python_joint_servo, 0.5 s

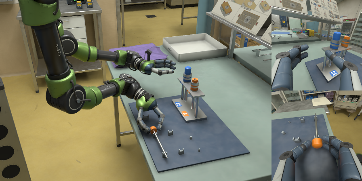R joints -26 0 79 -69 -83 -149, 424 -269 36, -24 -83 -50, -96 28 -1, 27, tips 0 -23 145, 12 21 147, -12 21 147. L joints -9 20 53 94 -78 -18, 664 -63 157, 69 -72 0, -72 -69 0, 45, tips 0 31 145, 12 -30 146, -12 -30 146. Torso joints 739. Base. Camera -81 -1025 735, 43 75 -50, 86 -51 -2
right.servo_j([-0.448, -0.007, 1.372, -1.196, -1.454, -2.601])
right.gripper.move(0.027)
right.move_thumb(0.000, -0.023, 0.145)
right.move_index(0.012, 0.021, 0.147)
right.move_middle(-0.012, 0.021, 0.147)
left.servo_j([-0.154, 0.357, 0.921, 1.637, -1.358, -0.306])
left.gripper.move(0.045)
left.move_thumb(0.000, 0.031, 0.145)
left.move_index(0.012, -0.030, 0.146)
left.move_middle(-0.012, -0.030, 0.146)
torso.move(0.739)
base.move(0.000, 0.000, 0.000)

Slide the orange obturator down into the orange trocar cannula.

right.servo_j([-0.448, -0.006, 1.364, -1.195, -1.450, -2.595])
right.gripper.move(0.005)
right.move_thumb(0.000, -0.009, 0.141)
right.move_index(0.012, 0.009, 0.143)
right.move_middle(-0.012, 0.009, 0.143)
left.servo_j([-0.154, 0.358, 0.920, 1.637, -1.358, -0.306])
left.move_index(0.012, -0.031, 0.147)
left.move_middle(-0.012, -0.031, 0.147)
